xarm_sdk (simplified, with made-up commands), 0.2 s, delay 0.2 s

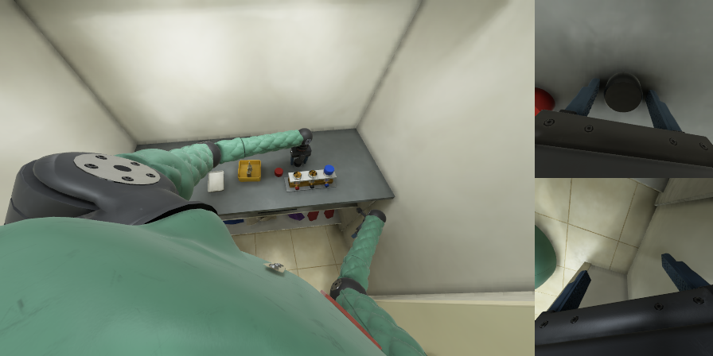R 732 -233 577, 0 0 -100, 95 -30 0, 110. L 810 276 819, -1 0 -100, 67 -74 -1, 72. Base. Head 34 55. Camera 124 43 1677, 46 31 -83, 56 -83 0
right.set_servo_cartesian([732.0, -232.5, 576.8, 179.9, 0.1, 72.4])
right.set_gripper_position(850)
left.set_servo_cartesian([809.9, 276.3, 818.6, -179.6, 0.3, 41.9])
left.set_gripper_position(556)
base.move(0.0, 0.0, 0.0)
head.move(33.9, 55.4)

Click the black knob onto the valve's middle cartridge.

right.set_servo_cartesian([731.7, -232.5, 577.1, 179.9, 0.1, 72.4])
left.set_servo_cartesian([808.7, 276.1, 814.3, -179.7, 0.2, 41.9])
